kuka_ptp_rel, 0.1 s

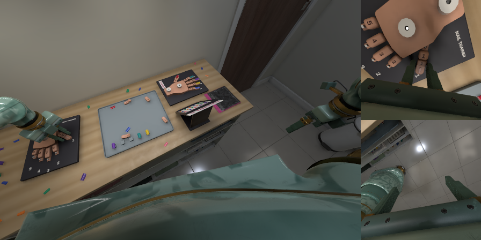R joints -47 56 57 124 115 -123 46, 236 -522 132, 0 0 -100, 0 -100 0, 110. L joints 59 69 -70 88 102 -88 -79, 448 465 35, 0 1 -100, 84 -55 -1, 26. Torso joints 329. Base. Camera 134 -14 548, 48 -10 -87, -21 -98 0

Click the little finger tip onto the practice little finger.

R: PTP_REL {A1 0.01, A2 0.06, A3 -0.04, A4 -0.01, A5 0.00, A6 0.02, A7 0.04}
L: PTP_REL {A1 0.74, A2 0.19, A3 0.15, A4 0.67, A5 0.71, A6 -1.25, A7 1.92}
